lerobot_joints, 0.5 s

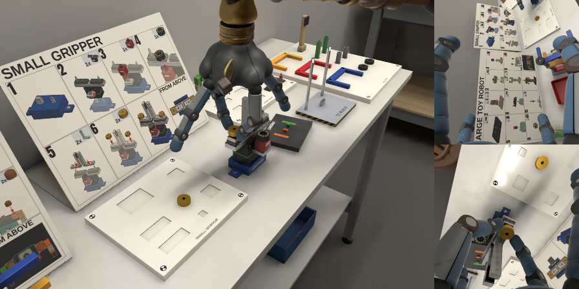R joints 34 74 -84 97 75 -97 77, 699 -104 976, 0 1 -100, 97 -26 0, 25, tips 0 -22 179, 132 0 168, -1 22 179, -132 0 168. L joints 80 55 -49 98 102 -89 33, 659 499 1186, 51 -70 -50, -86 -48 -19, 195, tips 0 110 179, 110 0 179, 0 -110 179, -110 0 179. Torso joints 354. Camera 296 391 1387, 55 -60 -58, -75 -67 -1
{"right_j1.pos": 34.0, "right_j2.pos": 74.4, "right_j3.pos": -83.9, "right_j4.pos": 97.2, "right_j5.pos": 75.1, "right_j6.pos": -97.2, "right_j7.pos": 76.5, "right_grip.pos": 13, "right_thumb_x.pos": 0.0, "right_thumb_y.pos": -22.2, "right_thumb_z.pos": 179.0, "right_index_x.pos": 131.8, "right_index_y.pos": 0.0, "right_index_z.pos": 168.5, "right_middle_x.pos": -0.8, "right_middle_y.pos": 22.2, "right_middle_z.pos": 179.4, "right_ring_x.pos": -131.9, "right_ring_y.pos": 0.0, "right_ring_z.pos": 168.0, "left_j1.pos": 80.2, "left_j2.pos": 55.2, "left_j3.pos": -49.5, "left_j4.pos": 98.4, "left_j5.pos": 102.2, "left_j6.pos": -89.4, "left_j7.pos": 32.7, "left_grip.pos": 100, "left_thumb_x.pos": 0.0, "left_thumb_y.pos": 109.8, "left_thumb_z.pos": 178.8, "left_index_x.pos": 109.9, "left_index_y.pos": 0.0, "left_index_z.pos": 178.8, "left_middle_x.pos": 0.0, "left_middle_y.pos": -109.9, "left_middle_z.pos": 178.8, "left_ring_x.pos": -109.9, "left_ring_y.pos": 0.0, "left_ring_z.pos": 178.8, "t1.pos": 354.3}

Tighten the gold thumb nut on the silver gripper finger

{"right_j1.pos": 34.1, "right_j2.pos": 77.8, "right_j3.pos": -87.2, "right_j4.pos": 97.0, "right_j5.pos": 78.3, "right_j6.pos": -93.8, "right_j7.pos": 23.1, "right_grip.pos": 12, "right_thumb_x.pos": 0.0, "right_thumb_y.pos": -20.6, "right_thumb_z.pos": 178.7, "right_index_x.pos": 146.3, "right_index_y.pos": 0.0, "right_index_z.pos": 157.7, "right_middle_x.pos": -0.1, "right_middle_y.pos": 19.5, "right_middle_z.pos": 179.0, "right_ring_x.pos": -146.0, "right_ring_y.pos": 0.0, "right_ring_z.pos": 157.3, "left_j1.pos": 80.2, "left_j2.pos": 55.2, "left_j3.pos": -49.5, "left_j4.pos": 98.4, "left_j5.pos": 102.1, "left_j6.pos": -89.3, "left_j7.pos": 32.6, "left_grip.pos": 100, "left_thumb_x.pos": 0.0, "left_thumb_y.pos": 109.8, "left_thumb_z.pos": 178.8, "left_index_x.pos": 109.9, "left_index_y.pos": 0.0, "left_index_z.pos": 178.8, "left_middle_x.pos": 0.0, "left_middle_y.pos": -109.9, "left_middle_z.pos": 178.8, "left_ring_x.pos": -109.9, "left_ring_y.pos": 0.0, "left_ring_z.pos": 178.8, "t1.pos": 355.1}
